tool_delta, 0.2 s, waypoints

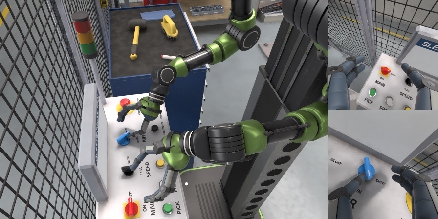R -154 738 585, -80 56 -21, -48 -39 78, 55, tips 0 -46 147, 12 26 146, -12 27 147. L -61 592 289, -69 61 -38, -48 0 88, 81, tips 0 50 146, 12 -49 146, -12 -48 147. Camera 1734, -1 75 67, 100 1 0

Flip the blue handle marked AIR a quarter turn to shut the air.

R502516522514509485455t500544490i500501500m500500500 L501504501500500500501t500500500i500500500m500500500
